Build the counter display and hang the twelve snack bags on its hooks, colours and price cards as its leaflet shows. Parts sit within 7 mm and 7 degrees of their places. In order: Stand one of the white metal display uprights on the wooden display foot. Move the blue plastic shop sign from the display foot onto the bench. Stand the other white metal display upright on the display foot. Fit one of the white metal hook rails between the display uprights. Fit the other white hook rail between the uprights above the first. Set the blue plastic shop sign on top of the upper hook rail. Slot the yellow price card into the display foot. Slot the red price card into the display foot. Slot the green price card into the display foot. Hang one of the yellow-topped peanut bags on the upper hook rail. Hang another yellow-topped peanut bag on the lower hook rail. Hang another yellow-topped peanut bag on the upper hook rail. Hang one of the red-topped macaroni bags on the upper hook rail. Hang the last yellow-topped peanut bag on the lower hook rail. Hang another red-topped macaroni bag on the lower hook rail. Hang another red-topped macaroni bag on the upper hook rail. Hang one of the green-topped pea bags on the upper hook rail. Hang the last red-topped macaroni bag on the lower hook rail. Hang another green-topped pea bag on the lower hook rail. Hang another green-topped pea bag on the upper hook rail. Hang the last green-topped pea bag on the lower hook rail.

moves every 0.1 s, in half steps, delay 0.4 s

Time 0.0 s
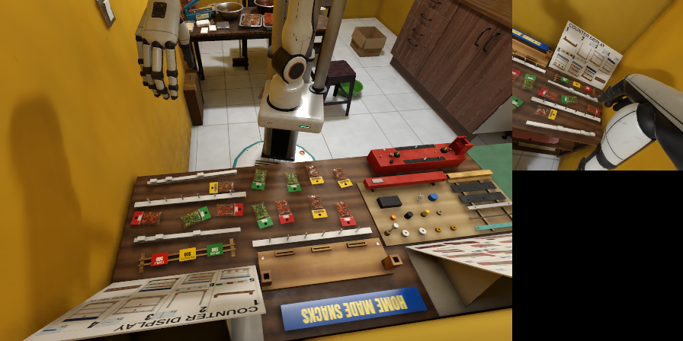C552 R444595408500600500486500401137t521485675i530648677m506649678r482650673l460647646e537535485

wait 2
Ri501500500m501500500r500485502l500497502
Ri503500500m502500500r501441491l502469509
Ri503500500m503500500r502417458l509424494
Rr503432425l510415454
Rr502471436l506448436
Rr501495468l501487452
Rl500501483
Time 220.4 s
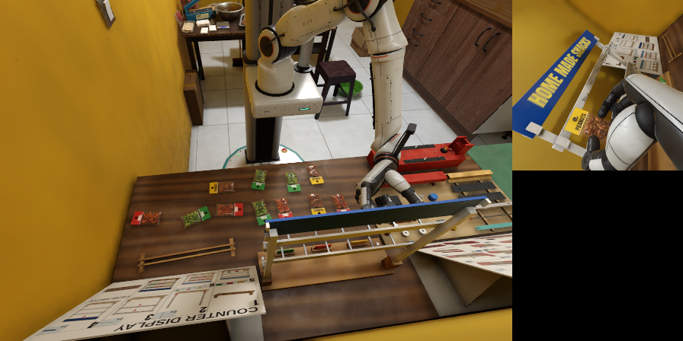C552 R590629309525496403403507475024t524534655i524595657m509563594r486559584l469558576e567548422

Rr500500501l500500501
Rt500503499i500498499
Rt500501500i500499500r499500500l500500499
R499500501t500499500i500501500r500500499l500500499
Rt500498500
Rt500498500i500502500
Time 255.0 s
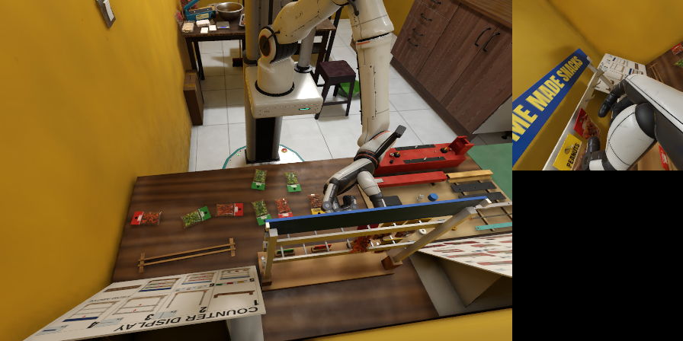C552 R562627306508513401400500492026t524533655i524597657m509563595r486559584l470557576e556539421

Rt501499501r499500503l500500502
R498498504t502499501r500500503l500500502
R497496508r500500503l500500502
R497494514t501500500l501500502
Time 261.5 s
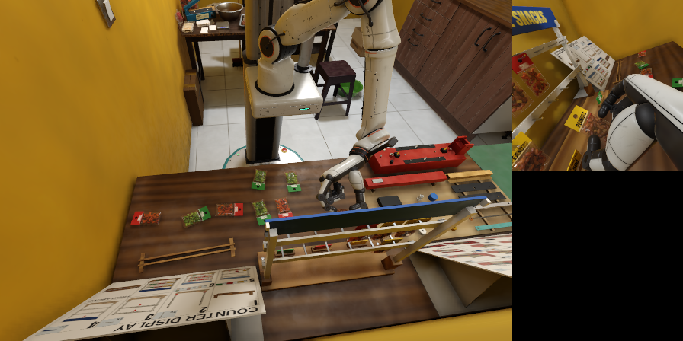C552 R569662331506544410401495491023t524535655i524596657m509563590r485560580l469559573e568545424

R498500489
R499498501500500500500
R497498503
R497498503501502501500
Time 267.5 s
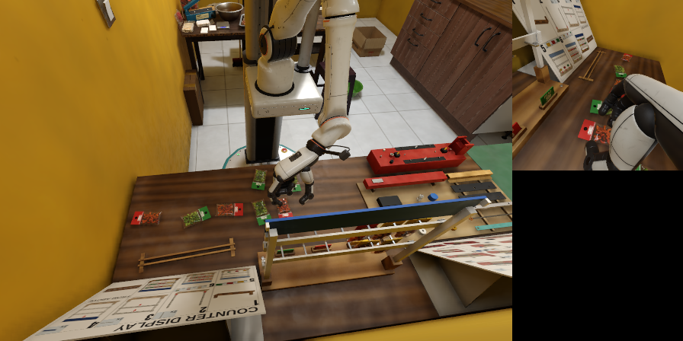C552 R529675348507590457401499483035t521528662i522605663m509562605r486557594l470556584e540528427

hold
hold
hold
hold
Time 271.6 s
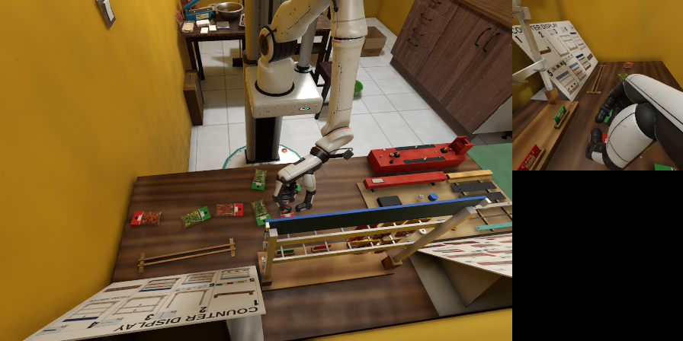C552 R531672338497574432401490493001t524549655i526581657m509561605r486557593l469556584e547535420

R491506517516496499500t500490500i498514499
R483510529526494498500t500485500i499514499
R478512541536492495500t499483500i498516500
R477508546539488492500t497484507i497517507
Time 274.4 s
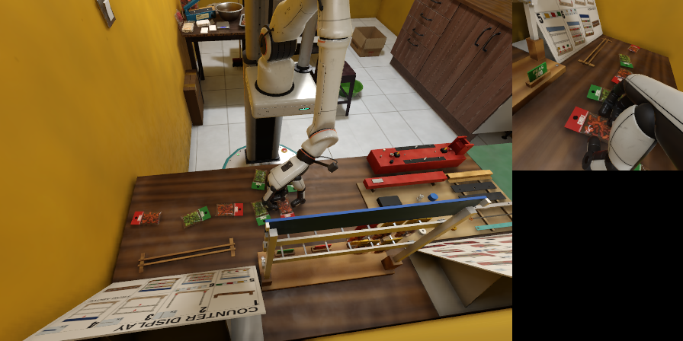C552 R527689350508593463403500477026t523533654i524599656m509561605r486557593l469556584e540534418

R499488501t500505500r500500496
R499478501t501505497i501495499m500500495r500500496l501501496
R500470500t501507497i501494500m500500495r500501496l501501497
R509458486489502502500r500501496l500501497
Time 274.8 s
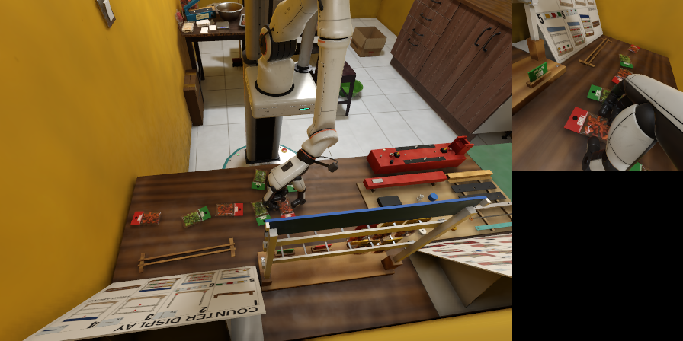C552 R528688350508593463403500477025t523533656i524597656m509561604r486557592l470556583e540534418

R518454473477506505500m500500496r500501496l500501497
R527462462463510507500m500500496r500501496l500501497
R533474459453512508500i500494498m500500496r500501496l500501497
R539480459445510504500m500501496r500501497l500501497
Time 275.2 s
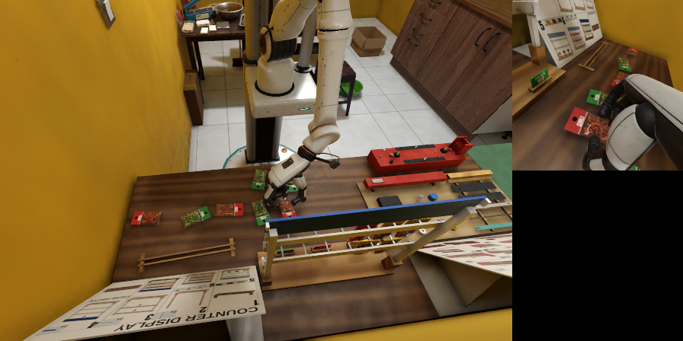C552 R528683349508592462403499478023t523534655i524596656m509561597r486557587l470558578e539531421

R543476464442506501500
R547472468441500497500m500502498r500502498
R548470470441496494500
R551470470441494489500
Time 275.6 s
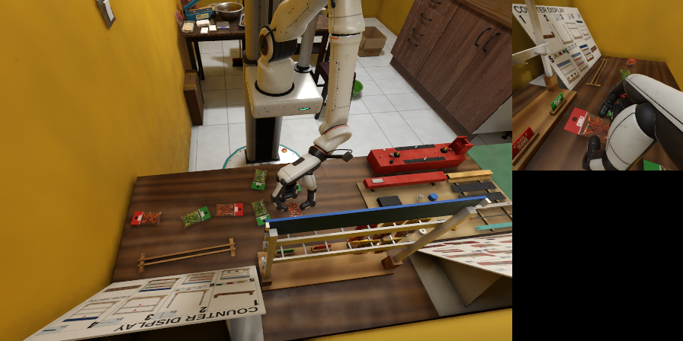C552 R534675340501578437401490486023t523534655i524596657m509561592r486558582l469559574e546534421

R555470469443490485500
R556470463446486482500
R552474456450486481500
R538484447461490481500
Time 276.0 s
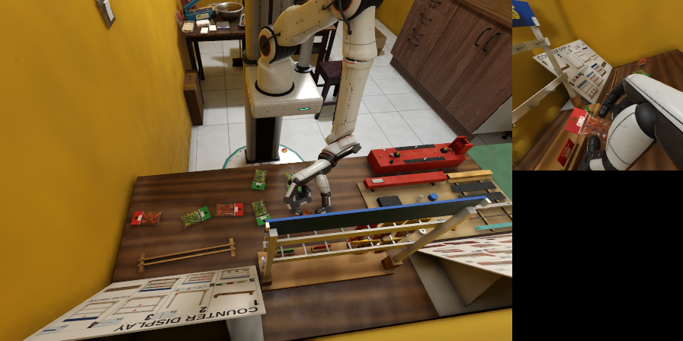C552 R543668332502549413401488491024t523534655i524596657m509563590r486560580l469559573e558546416

R524494446474492486500
R510496466486494494500
R502498490496498498500
hold
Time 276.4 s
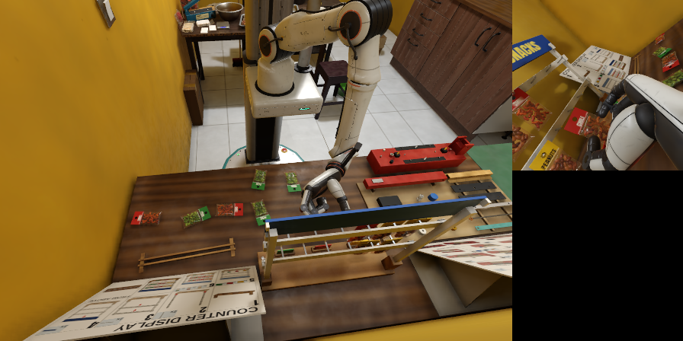C552 R557659321515507401401499485024t523534655i524595657m509563590r486560580l469559573e565559411

hold
R497502494499490496500
R498506486495482491500
R496506484496486493500
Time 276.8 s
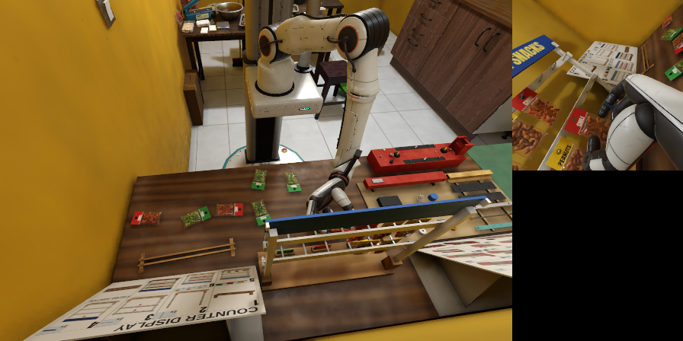C552 R560658315517498402402502483024t523534655i524596657m509563590r486560580l469559573e565565407

R499502487
R499500487
R499502484
R501502477
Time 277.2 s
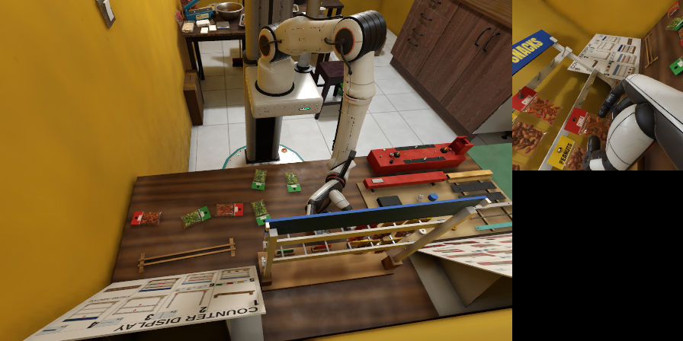C552 R560659313525495403403505475024t523534655i524595657m509563590r486560580l469559573e563566406

R503498473
R499498482
R497500494
R499500501
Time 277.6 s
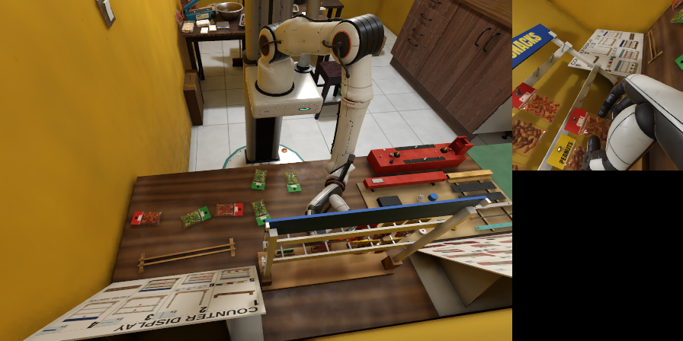C552 R561660309526495404404506474024t523534655i524596657m509563590r486560580l469559573e561567404

hold
hold
hold
Rt501504499i501497499
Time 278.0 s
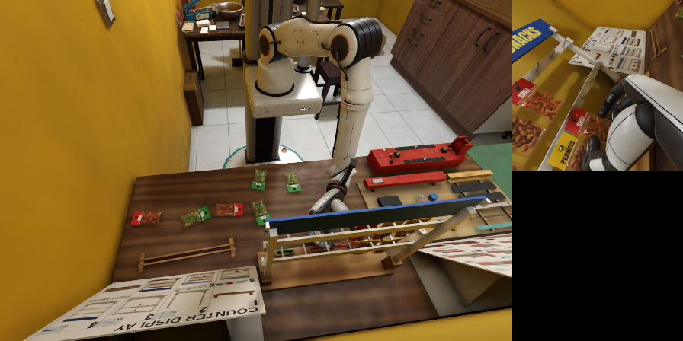C552 R561660306526495404404506474024t523534655i524596657m509563590r486560580l469559573e560569403

Rt500499500i500499500
Ri500501500
Rt500498500i500502500
Rt500498500i500503500
Rt499497501i499505500m500500502r500499501l500499501
Rt498494508i498508507m500499508r500500505l501497504
Rt496497505m500499508r500499505l500498504
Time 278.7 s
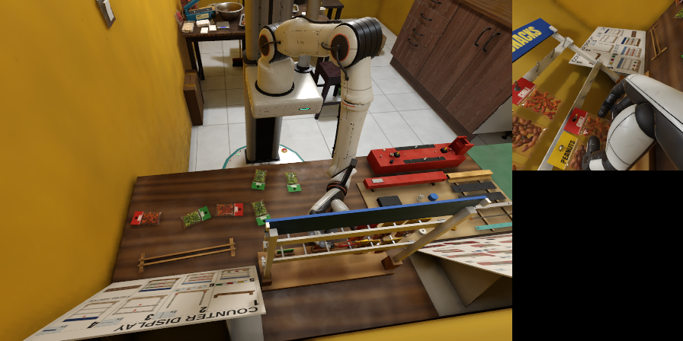C552 R562660306526495404404506474025t523533656i524596657m509563590r486560580l469559573e560568403

Rm500500509r500498510l501498507
Rt499501500m500500508
R497500503r500499507l500500504
R498500504t501499501m500500504l500500502
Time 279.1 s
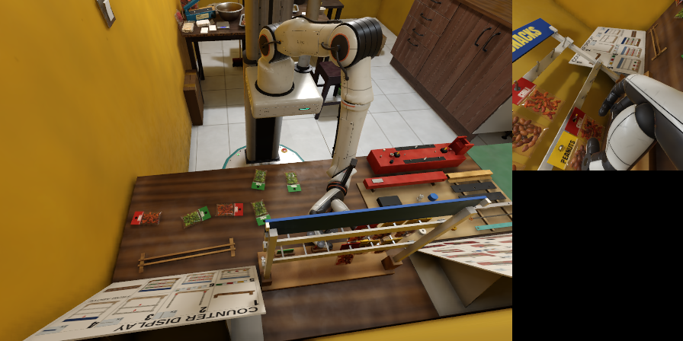C552 R562660306526495404404506474032t523529658i523602659m509563593r486559582l469558574e560568403

R497498508t502499501l500500503
R495496513l501500502
R493498522t501500500l501500502
R490498534l501499501
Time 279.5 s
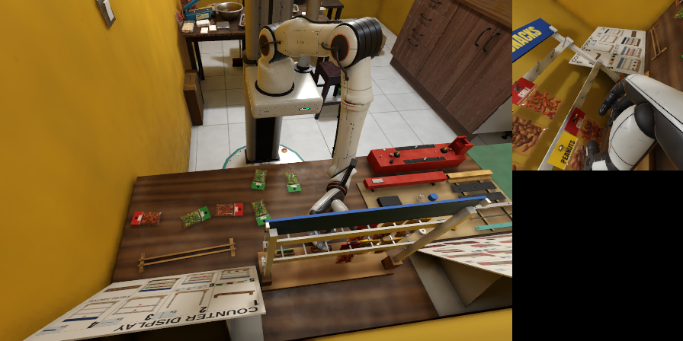C552 R562660306526495404404506474034t520529661i522606664m509562604r486557592l469556581e560569403

R482500543503498503500
R474506551508496506500
R464510538518488508500
R457510509528476513500
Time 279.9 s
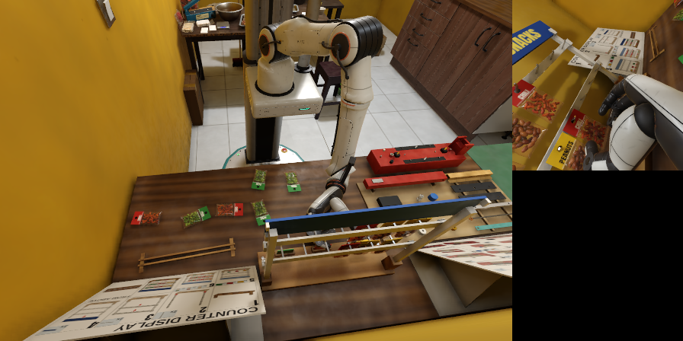C552 R561660308526495404404506474035t522528662i522606664m509562605r486557594l470556584e561568404

R458508490533468516500
R465504488532464517500
R473498494529462517500
R476496500527460518500
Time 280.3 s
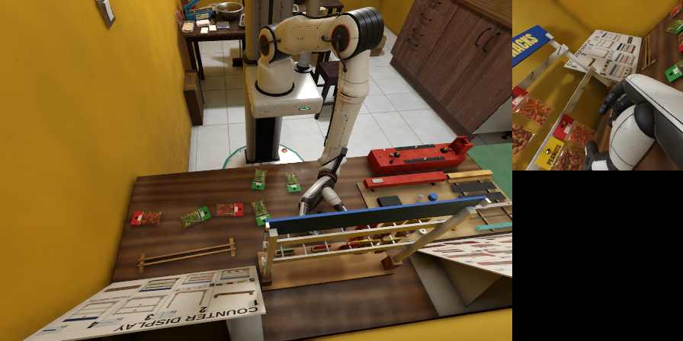C552 R557662317529501404404504472035t522528662i522606664m509562606r486557594l470555585e558562405

R474494507524460521500
R471494516523458525500
R464494522521458529500
R455496530520458533500
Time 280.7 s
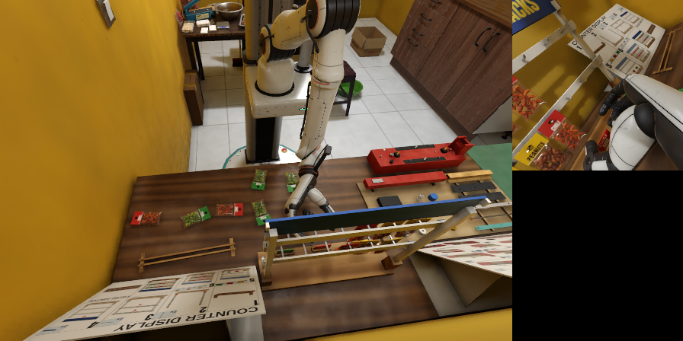C552 R550665316548525416413502451035t522528662i522606664m509562606r486557594l470555585e539550404

R442498537520458536500
R432502541518462540500
R420504543516464545500
R412506543516466547500
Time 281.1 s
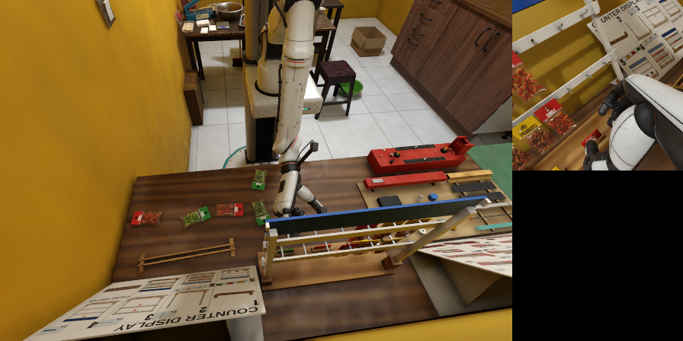C552 R545666319564550442434498425035t522528662i522606664m509562606r486557594l470555585e522539410

R400506542515468549500
R392506542513470550500
R389504539513474550500
R385504534515476549500
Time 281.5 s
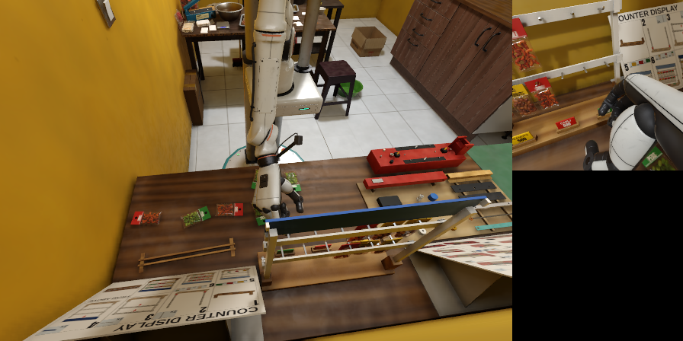C552 R530668329558575468459493409035t522528662i522606664m509562606r486557594l470555585e509530420

R384502530513478547500
R385502529512480549500
R398510525512484543500
R424522518510488532500
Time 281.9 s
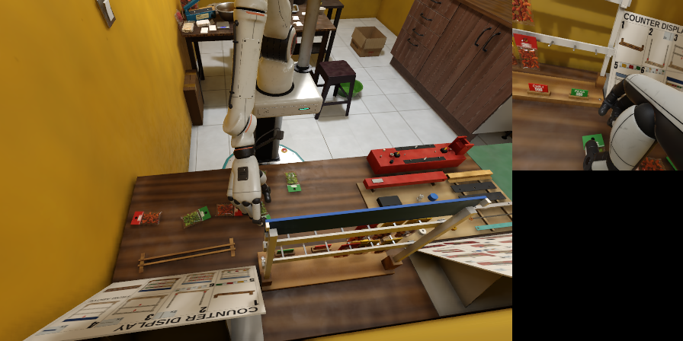C552 R506671339532594486484491402035t522528662i522606664m509562606r486557594l470555585e502525429

R453524511506492522500
R480510505
hold
hold
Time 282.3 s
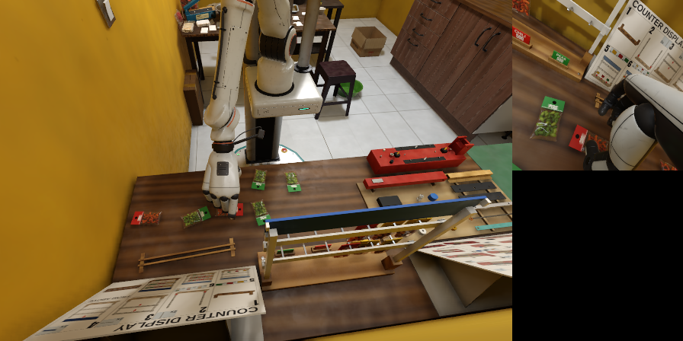C552 R480673345501600497500497400035t522528662i522606664m509562606r486557594l470555585e498524432

hold
hold
hold
R503498500
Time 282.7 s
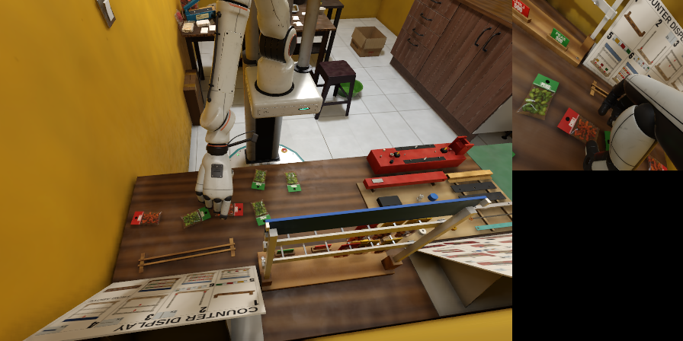C552 R474676347492600499504499400035t522528662i522606664m509562606r486557594l470555585e496525431

hold
hold
hold
R500518500
R500536500500498500500
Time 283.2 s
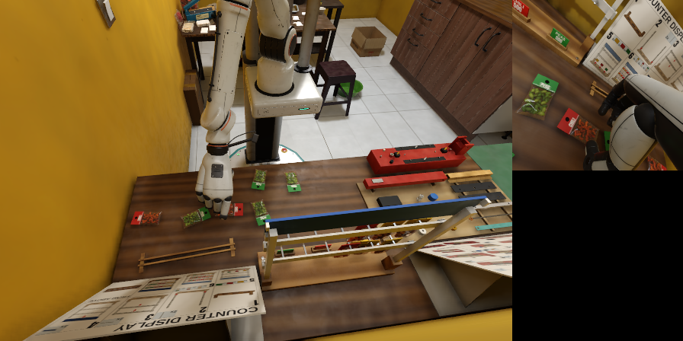C552 R474676347491600499504500400035t522528662i522606664m509562606r486557594l470555585e497525431

R499542501
R499536501
R500526503
R500516503
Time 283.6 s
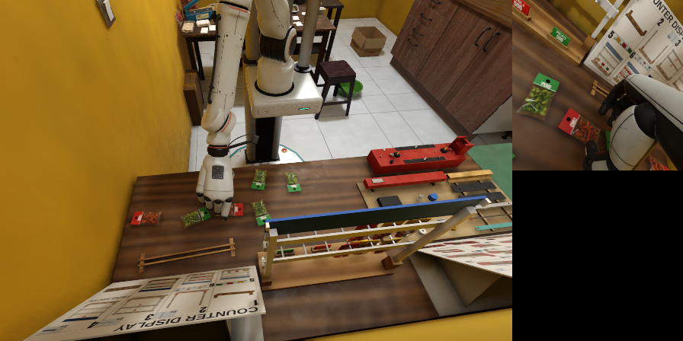C552 R474679346491600499504500400035t522528662i522606664m509562606r486557594l470555585e496526430

hold
hold
R501500501
hold
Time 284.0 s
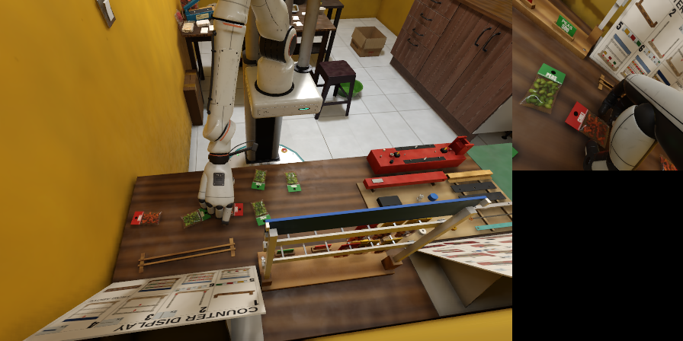C552 R474686347491600500505500400035t522528662i522606664m509562606r486557594l470555585e493531424

Rt501502495i501497495
R500504500t501505493i501495493
R500508500i501495494
R499508501t501504497i501496498
R500506503i501496500
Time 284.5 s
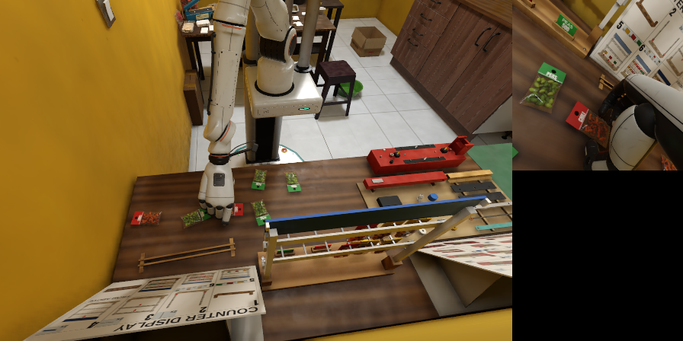C552 R474687346491600499505499400035t522528662i522605663m509562606r486557594l470555585e493531424

Ri501495500
Rt499499502i500499499m500500499
Rt499502502i500497499m500500497r499500497l500501497
Rt500505501i500496498m500499495r499500496l501500496
